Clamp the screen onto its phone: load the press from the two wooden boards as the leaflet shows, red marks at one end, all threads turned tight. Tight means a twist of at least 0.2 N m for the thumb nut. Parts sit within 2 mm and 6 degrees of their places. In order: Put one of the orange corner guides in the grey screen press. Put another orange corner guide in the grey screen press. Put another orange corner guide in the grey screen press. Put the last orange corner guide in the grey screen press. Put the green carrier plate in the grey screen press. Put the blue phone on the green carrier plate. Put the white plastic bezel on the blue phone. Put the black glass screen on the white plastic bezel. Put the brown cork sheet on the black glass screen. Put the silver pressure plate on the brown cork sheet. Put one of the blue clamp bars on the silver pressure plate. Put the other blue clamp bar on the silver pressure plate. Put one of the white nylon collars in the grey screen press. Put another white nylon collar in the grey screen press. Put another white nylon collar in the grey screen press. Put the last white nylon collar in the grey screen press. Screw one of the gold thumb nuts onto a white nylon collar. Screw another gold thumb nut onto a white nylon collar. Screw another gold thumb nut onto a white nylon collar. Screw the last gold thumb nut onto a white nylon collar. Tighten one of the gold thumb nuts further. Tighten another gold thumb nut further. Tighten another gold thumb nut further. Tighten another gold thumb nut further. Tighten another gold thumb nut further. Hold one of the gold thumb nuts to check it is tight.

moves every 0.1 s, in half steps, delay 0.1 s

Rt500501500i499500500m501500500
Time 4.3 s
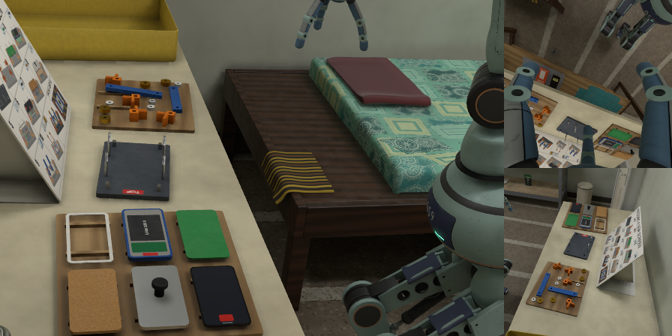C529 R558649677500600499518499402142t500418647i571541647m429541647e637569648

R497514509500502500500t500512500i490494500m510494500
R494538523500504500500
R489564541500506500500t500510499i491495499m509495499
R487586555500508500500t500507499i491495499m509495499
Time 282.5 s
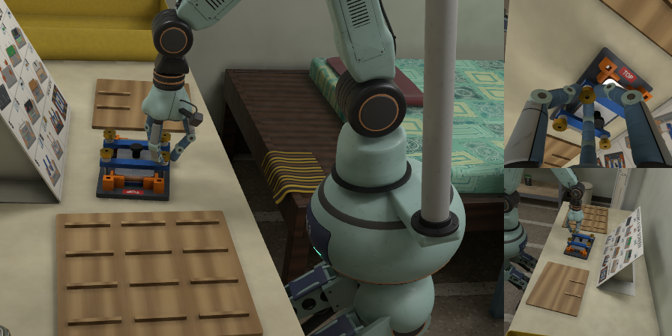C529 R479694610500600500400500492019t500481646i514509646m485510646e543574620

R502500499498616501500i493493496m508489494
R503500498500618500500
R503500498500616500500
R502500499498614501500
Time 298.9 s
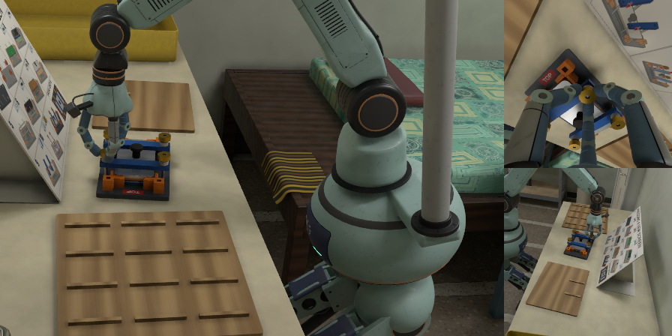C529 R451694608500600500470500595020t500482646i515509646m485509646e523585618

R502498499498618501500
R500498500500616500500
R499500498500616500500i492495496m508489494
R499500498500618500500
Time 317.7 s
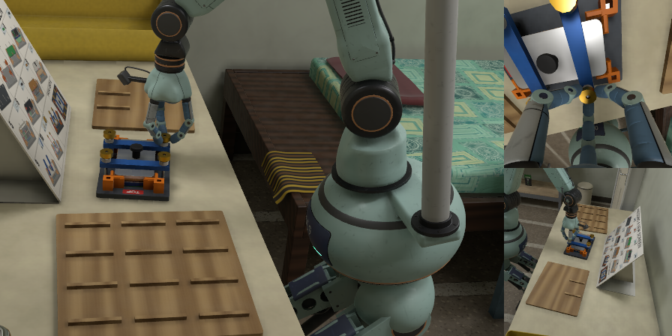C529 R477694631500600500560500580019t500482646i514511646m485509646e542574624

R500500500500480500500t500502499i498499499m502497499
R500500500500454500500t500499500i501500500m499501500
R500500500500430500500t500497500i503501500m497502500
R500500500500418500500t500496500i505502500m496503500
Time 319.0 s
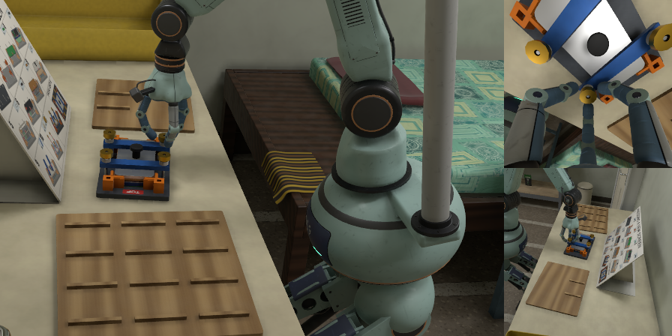C529 R477694631500600500463500593032t500476647i521513646m480512646e542574624

Rt500505500
Rt500505500i496498500m504498500
Rt500503500i496498500m504498500
Rt500501500i499500500m501500500
Rt500506497i493496496m506496496
Rt500512494i487492492m513492492
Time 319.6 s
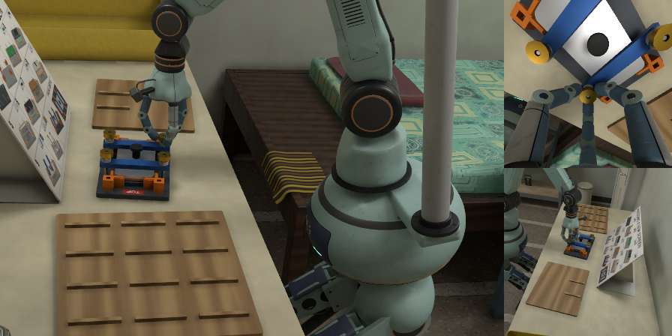C529 R477694631500600500464500593022t500481647i517510647m484510647e542574624

Rt500515493i482489490m517490490
R500500500t500514493i483490491
Rt500512495i486493493m514492493
Rt500509495i489495494m511493494
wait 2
R500500500500516500500t500510496
R500500500500530500500
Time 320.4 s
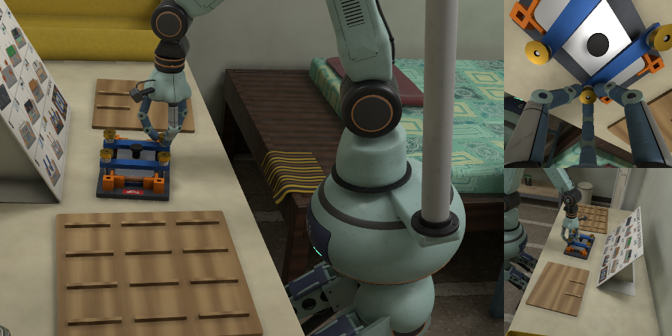C529 R477695631500600500464500593020t500482646i516509646m485509646e542574624

R500500500500536500500
R500500500500536500500
R500500500500534500500t500511495i485495493m511489493
R500500500500532500500t500512494i482495492m512487492
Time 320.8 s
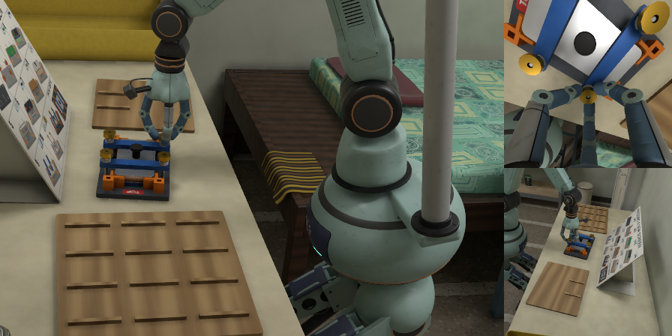C529 R477695631500600500488500599020t500483646i517507646m486511646e542575624

R500500500500530500500t500513494i480495491m513485491
R498498501500526500500
R498498501500522500500m511484492
R499500498501518502500i481496491m510483491
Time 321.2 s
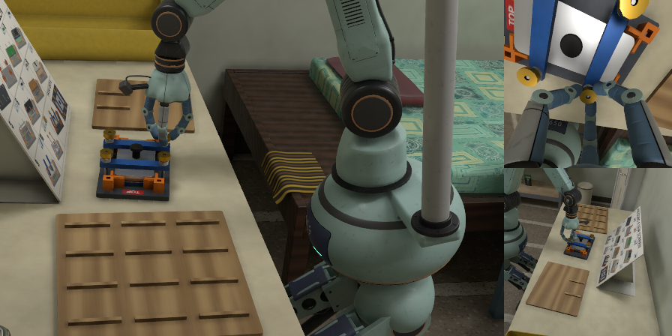C529 R477694631500600500510500600019t500483646i517507646m488512645e542575624

R500500500501516502500t500514493i481497491m509482491
R498500501500514500500m509480491
R498500501500512500500
R497498499500508500500i480498491m507479491
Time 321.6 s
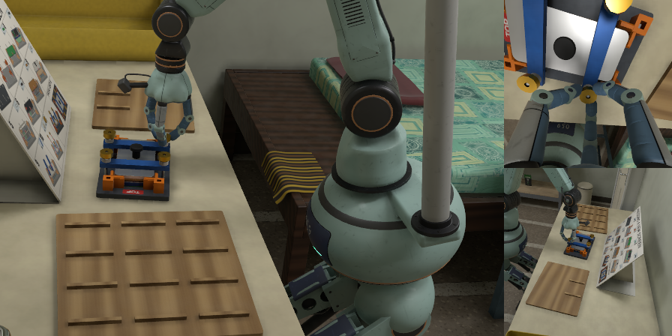C529 R478695631500600500521500598019t500482646i517506646m489513645e542574624

R497500499500506500500
Ri480499491m507478491
hold
R500500500
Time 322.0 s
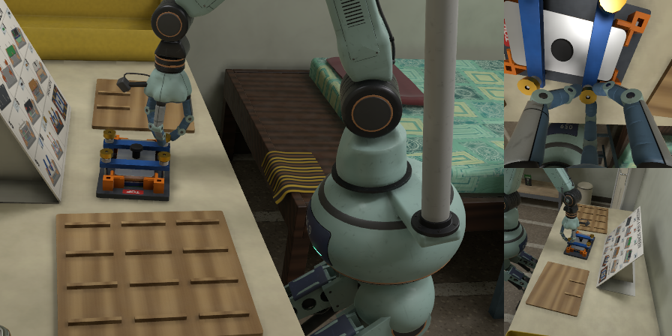C529 R477695631500600500525500597019t500482646i516507646m487513646e542574624

Rt501515493i482500492m509477490
R502500499500512500500
R500500500500524500500
R500500500500526500500
R501500502500522500500t501514493i480500491m514486490
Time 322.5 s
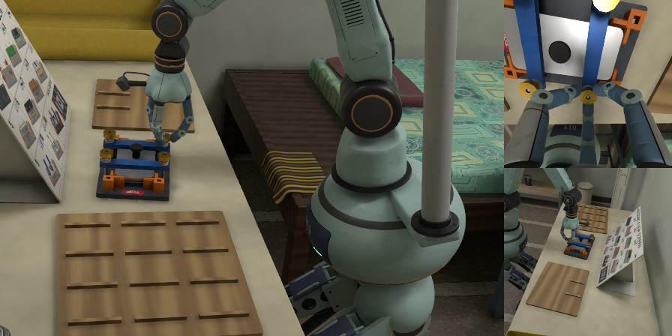C529 R477695631500600500533500595019t500483646i515507645m483506646e542574624

R501500502500516500500
R503500501500514500500t501514493m515487490
R503500501500512500500
R501500502500508500500
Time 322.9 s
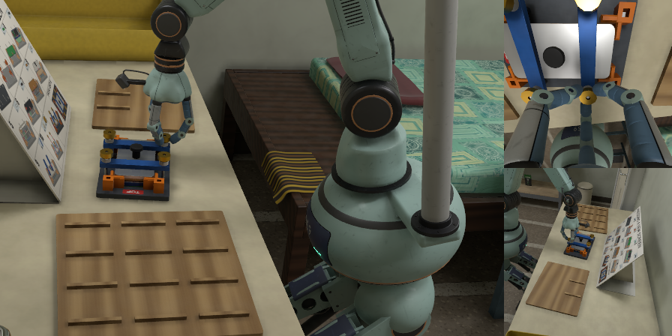C529 R477695631500600500544500590019t500483646i516507645m483506646e542574624

hold
hold
Rt500507497i491498496m508493496
R503498501t500499500i499500500m501500500
Rt500498500i502502500m498501500
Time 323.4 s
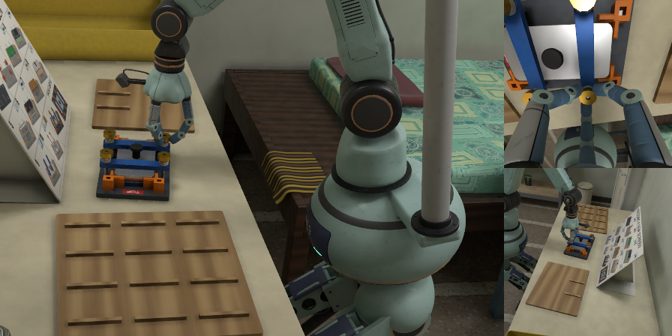C529 R477695631500600500547500588019t500483646i516506645m483507646e542574624

Rt500496500i503503500m496502500
R500500500i502503500m496502500
Rt500498500i502502500m497501500
Rt500498500i501502500m499501500
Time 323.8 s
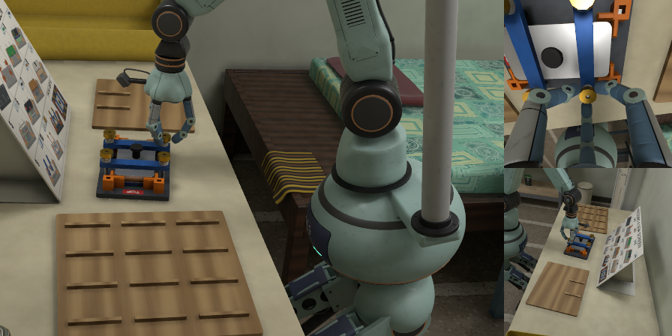C529 R477694631500600500547500588027t500479646i519508646m480509646e542574624

Rt500498500i501502500m500502500
Rt500498500i501502500
R500498500
R500494500500478500500i501501501m500501500
R500490500502436499500i500501501
R500486500502408499500
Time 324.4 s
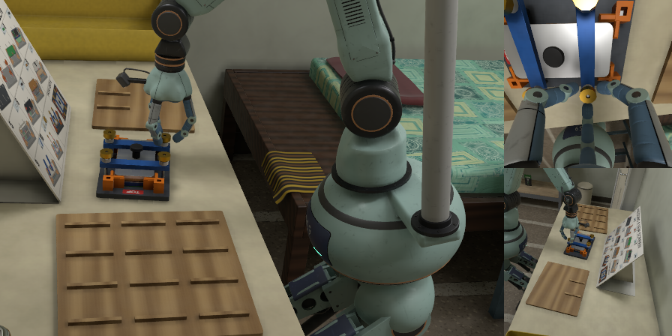C529 R477694631500600500541500591032t500476647i521511646m479511646e543574624

R500482500500396500500
R501482497500398500500
R501484494500396500500
R500488490500396500500
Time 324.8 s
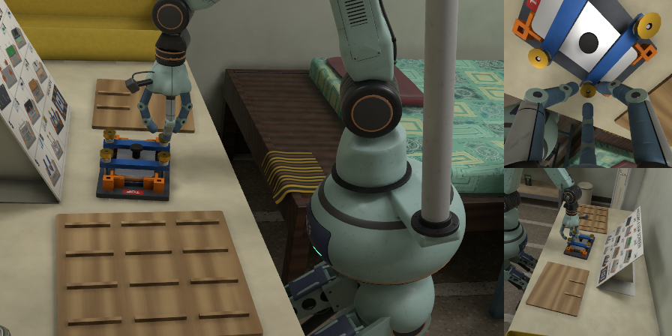C529 R477690631500600500469500595032t500476647i521512647m479512646e545573624

R500492486502398499500
R502496482502398499500
R501498477499396498500
R502500474499396498500
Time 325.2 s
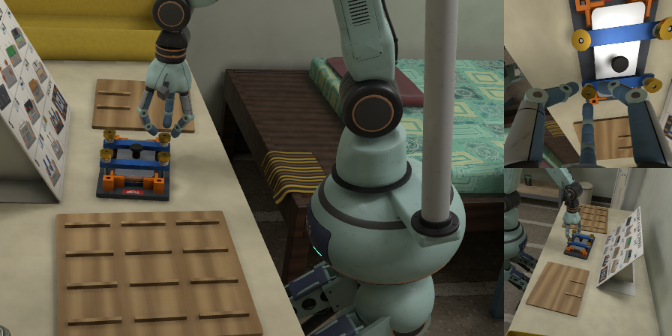C529 R478688628500600500411500545032t500476647i521512647m479512646e547573624

R503500472500398500500
R501500470500398500500
R503500472500398500500
R503500472500396500500
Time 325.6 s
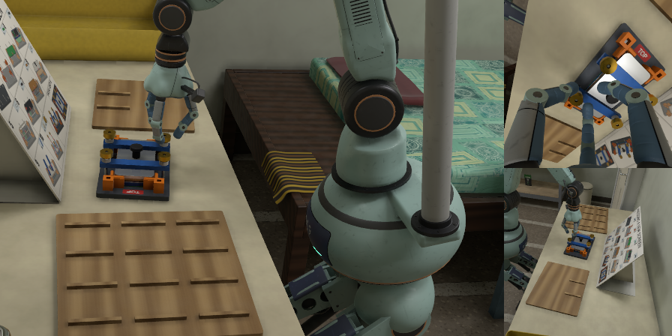C529 R478688622500600500405500468032t500476647i521512647m479512646e547573623

R504500471500398500500
R503500469500396500500
R501500473500398500500
R501502477502396499500
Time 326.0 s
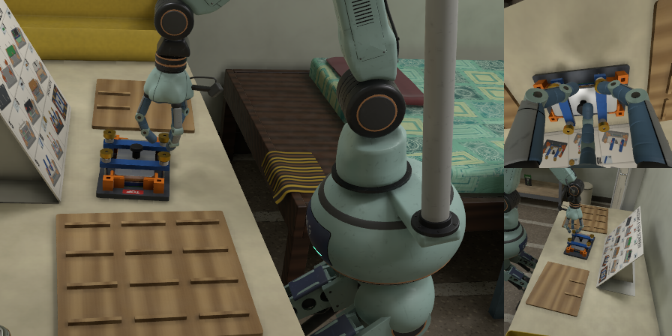C529 R479688615500600500455500411032t500476647i521512647m479512646e547573622

R502504482502398499500
R502506484500396500500
R501510487500394500500
R502514492500394500500
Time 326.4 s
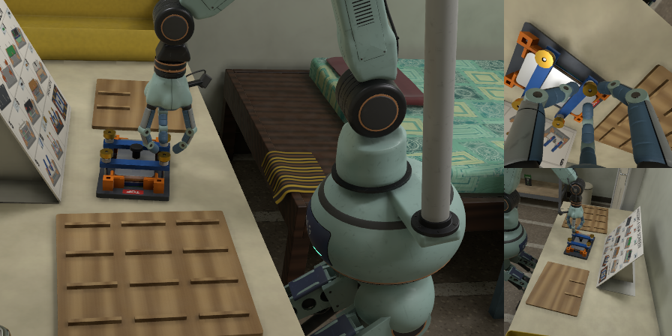C529 R479689611500600500531500405032t500476647i521512647m479512646e547573621

R501518497500396500500
R500520500500396500500
R500518500500398500500
R500514500500418500500
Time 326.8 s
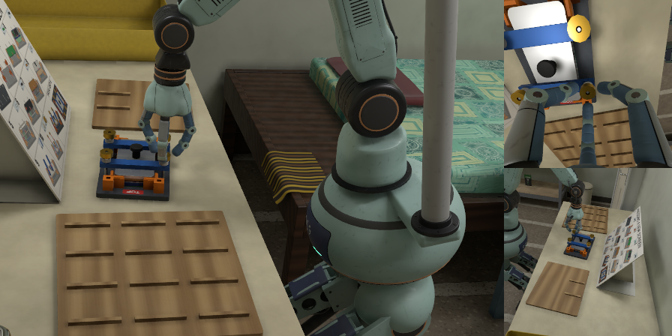C529 R479693610500600500589500455032t500476647i521512647m479512646e544574621

R500506500500462500500
R500500500500490500500
hold
R500500500
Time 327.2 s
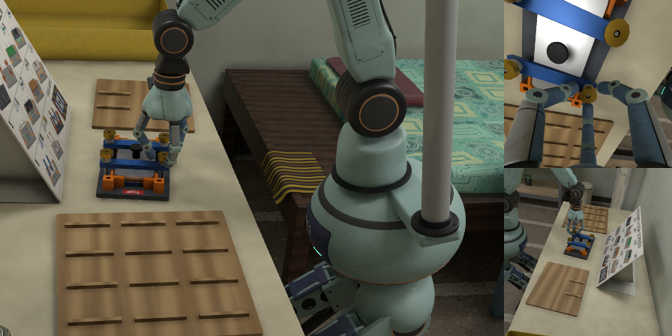C529 R479694610500600500600500491032t500476647i521512647m479512646e543574620

R500500500500502500500t500505500i495497500m504498500
R499500503500504500500
R499500503500508500500t500505500i495497500m504498500
R499500503500514500500t500505500m504498500
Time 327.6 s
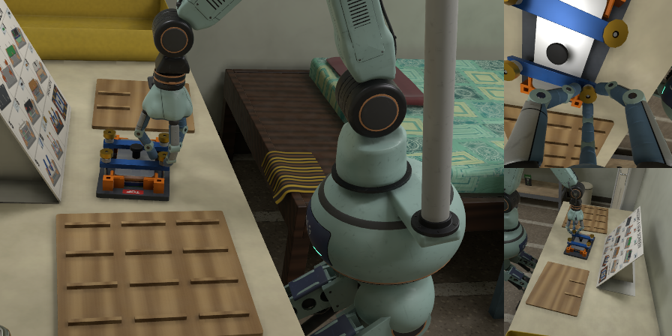C529 R479694610500600500599500489025t500480647i518510647m482510646e543574620

R500500500500538500500t500501500i499500499m504498500
R500500500500574500500t500501499i497498498m502499499
R500502500500598500500t500505498i492496497m505496497
R500502500500606500500t500508497i490495496m507493496
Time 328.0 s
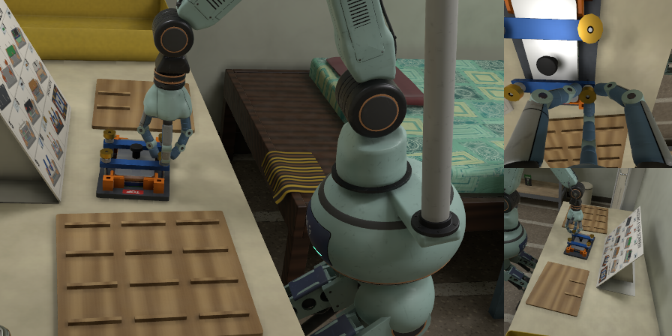C529 R479694610500600500587500451022t500481647i516509646m484511647e543574621

R500500500500608500500t500508496i490495496m508491495
R500500500500608500500t500509496i489495495m509491495
R500500500500606500500m509491494
R500500500498606501500m509491494
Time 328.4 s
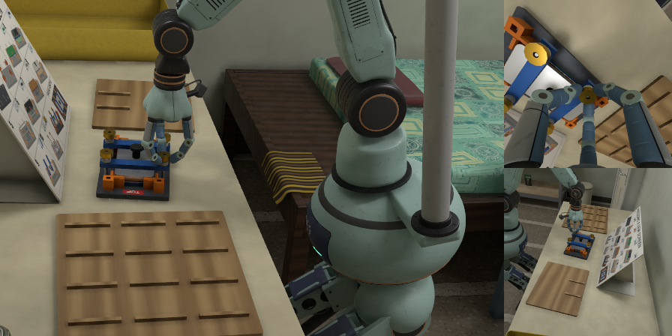C529 R479694610500600500524500403020t500482646i515509646m484510646e543574620

R500500500498610501500
R500500500500608500500m509491495
R500500500500608500500
R500500500500608500500
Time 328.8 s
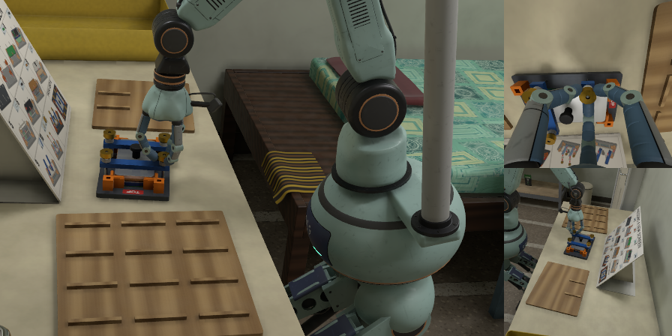C529 R479694610500600500445500416020t500482646i515509646m484510646e543574620

R500500500498608501500
R500500500498606501500
R501500502500608500500m509490494
R500500500500608500500
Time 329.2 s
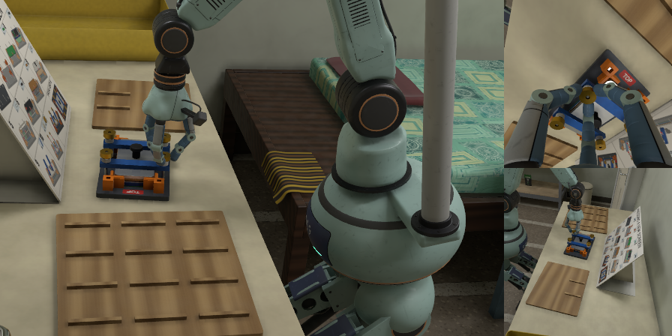C529 R479694610500600500402500482020t500482646i515509646m484510646e543574620

R500500500498608501500
R501500502498606501500
R500500500500608500500t500506497i493497497m505492496
R500500500500608500500m505494497
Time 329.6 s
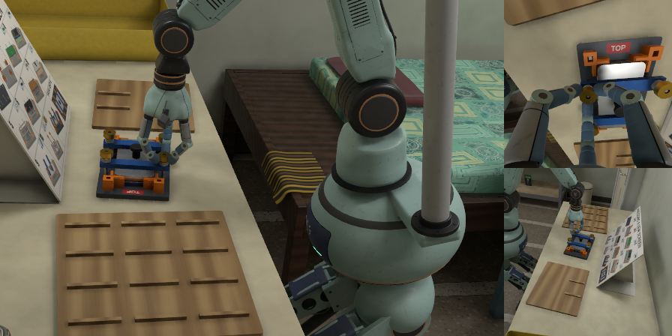C529 R479694610500600500420500559020t500482646i516508647m484508646e543574621

R500500500500608500500m505495497
R500500500498610501500
R500500500498608501500t500507498i490499497m506495497
R501500502500608500500t500506498i490503497m505492496
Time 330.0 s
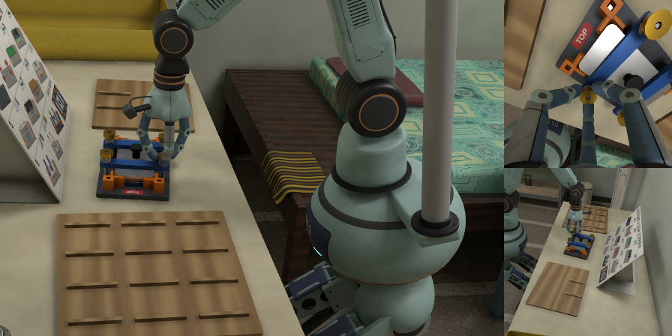C529 R479694610500600500488500599020t500482646i517504646m485511646e543574620

R501500502500584500500i488506497m505488496
R500500500500540500500t500509496i486505496m506486495
Ri486500495m508491495
R500500500500502500500
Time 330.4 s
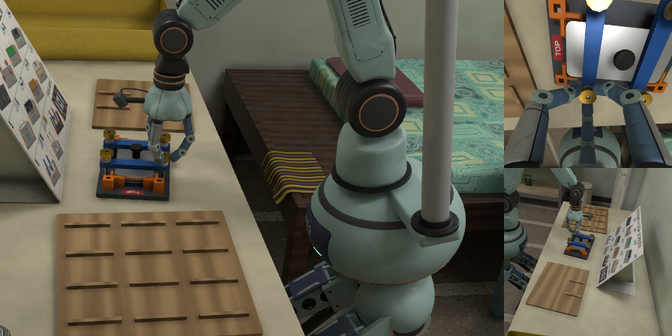C529 R479694610500600500535500593020t500482646i516507647m484508646e543574621

hold
hold
R501500502500492500500t500504498i493500498m504495498
R501500502500480500500t500501500i500500501m501500500
R500500500500456500500t500498500i502501500m498501500
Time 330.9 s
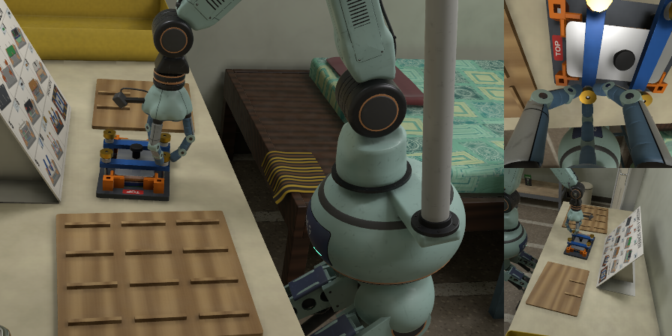C529 R479694610500600500533500594020t500482646i516507647m484508646e543574621

R500502500500432500500t500496500i504502500m497502500
R500502500502420499500t500496499i504502499m496503499
R500500500502418499500m497502500
R500500500500418500500t500498500i503503500m499501501
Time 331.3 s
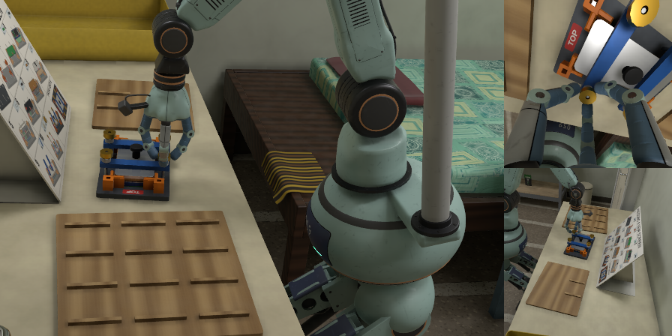C529 R479695610500600500488500599027t500478646i519509647m481510646e543574620

R500500500500424500500i501502500m500501501
R500500500500452500500i501502500
Ri500501500m500501500
hold
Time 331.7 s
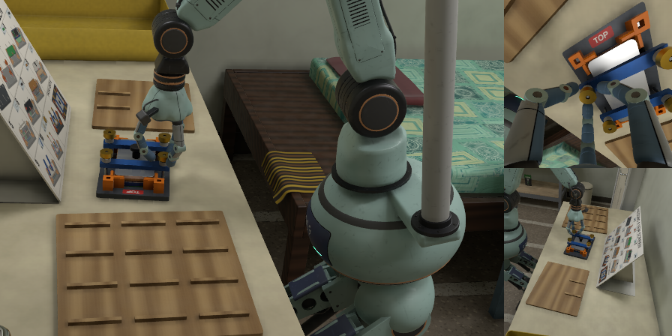C529 R479695610500600500441500581032t500476646i521511647m479512646e543574620

hold
R500500500500500500500t500504500i495498500m504498500
hold
Rt500504500i495497500m504498500
Rt500504500i495497500m504497500
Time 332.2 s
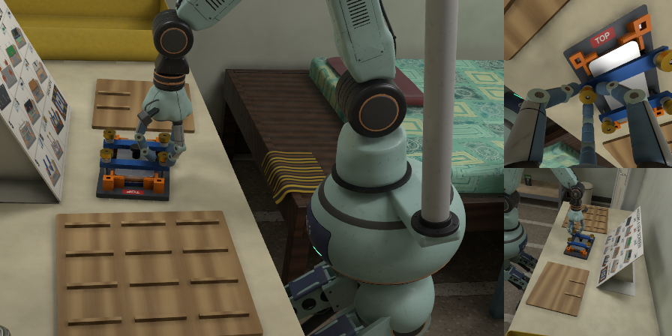C529 R479695610500600500440500580026t500479646i518511647m482511647e543574620

Rt500499500i495497500m504497500
Rt500502499i497498498m503498499
Rt500508497i490494495m509495495
Rt500513494i484491490m515492491
Rt500514493i482490489m517491489
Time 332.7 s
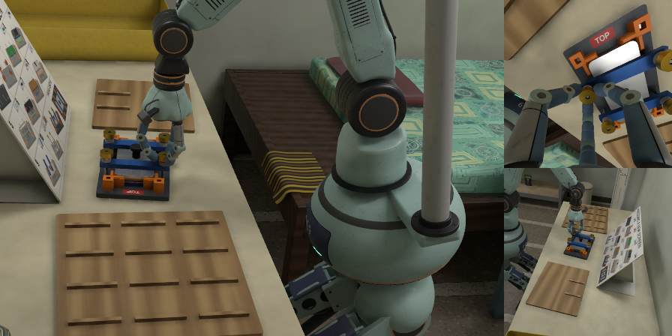C529 R479695610500600500440500580020t500481646i515509647m485509646e543574620

Rm517491490
Rt500513494m516491491
R500498500
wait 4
R500496500
hold
hold
R500498500500516500500
R500498500500532500500
R500496500500536500500
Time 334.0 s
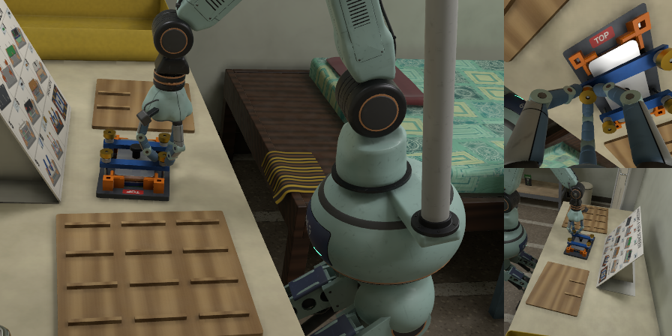C529 R479695610500600500444500583019t500482646i515508646m485509646e543574620

R500498500500536500500
R502498499500534500500t500510496i484494492m512490493
R503496501500532500500t500508497i486497494m509491495
R501498502500528500500i484498493m509489494
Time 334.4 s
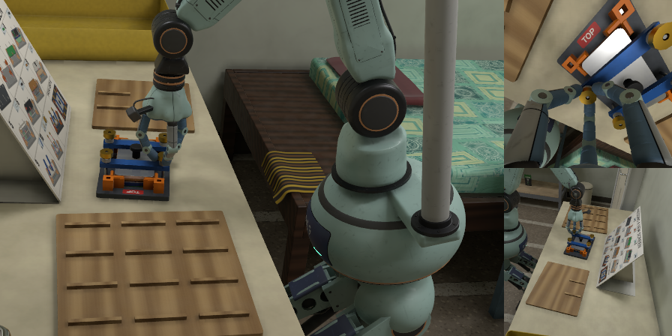C529 R479695610500600500468500595019t500483646i516506646m486511646e543574620

R500498500500524500500t500510495i482498491m511487492
R502498499500522500500t500511494i479498490m512485491
R503498501500520500500t500512494i479498490m512484490
R503498501500516500500t500511495i478499490m512482490
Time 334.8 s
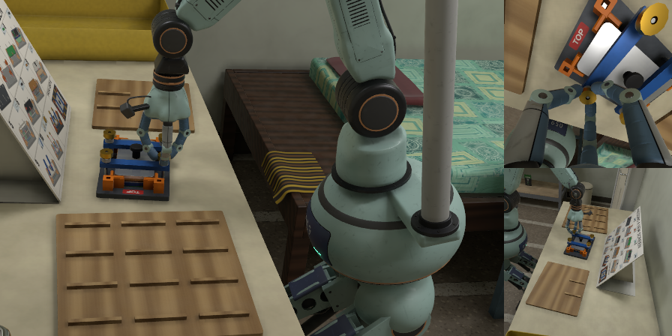C529 R479695610500600500487500599019t500483645i517504646m487513646e543574620

R501498502500514500500i477501490m511481490
R501496502500510500500
R503496501500508500500i476502490m510480491
R503498501
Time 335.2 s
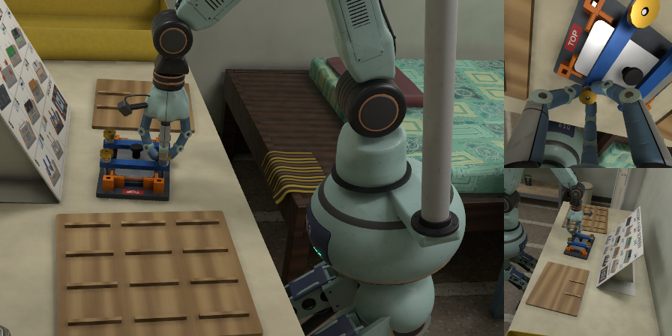C529 R479695610500600500496500600019t500483646i517504646m488513646e543574620

Ri476504489m509479490
R503498501500502500500
Rt501511495m508477490
R502498499500504500500
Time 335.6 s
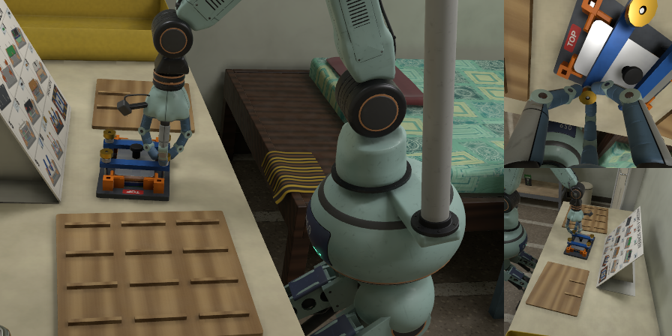C529 R479695610500600500498500600018t500482646i514508646m488512646e543574620

R502498499500512500500t501513494i484493492
R502498499500522500500
R501498497500524500500
R501498497500522500500t501513494i483493491m508480491
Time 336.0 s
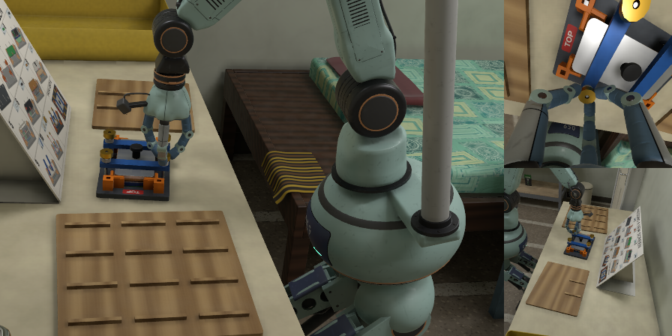C529 R479694610500600500506500600019t500481646i512512646m487511646e543574621

R501500497500518500500
R501500497500514500500
R499500498500512500500i481492489m512490492
R498500501500510500500t501513494m513493493
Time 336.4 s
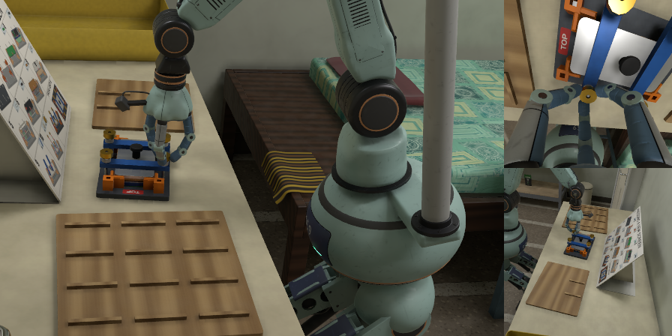C529 R479694610500600500518500598019t500482646i515511647m483502645e543574620

hold
Rt501513494i481491490m513494493
hold
Rm514495493
Rt500510495i485493492m511496495
R497498499t500503499i495497498m504498499
Rt500499500i501500500m499500500
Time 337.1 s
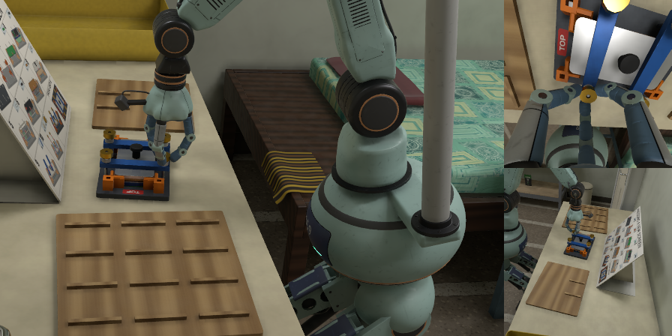C529 R479694610500600500522500598019t500482646i516510647m484504645e543574620

Rt500497500i502501500m497501500
Rt500495500i504502500m496502499
hold
Rt500498500
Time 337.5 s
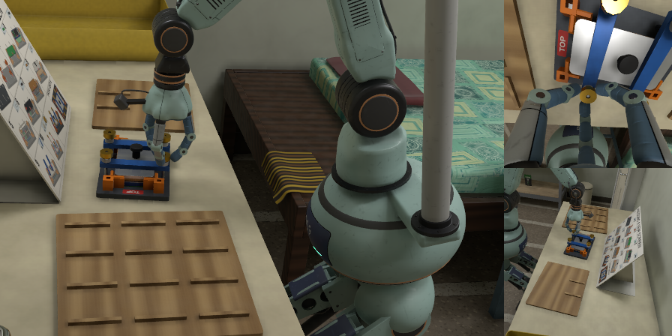C529 R479694610500600500523500597026t500478646i518512647m481505646e543574621

Rm499503501
Ri501500500m499504501
Rt500499500m500505501
R501498502500494500500
